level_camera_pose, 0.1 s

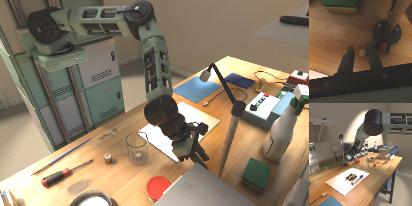R 150 507 381, 61 77 -21, -32 0 -95, 28. Camera 555, -1 59 81, 100 1 0
R538627345561577479468500405028

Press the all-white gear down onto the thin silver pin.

R537629345
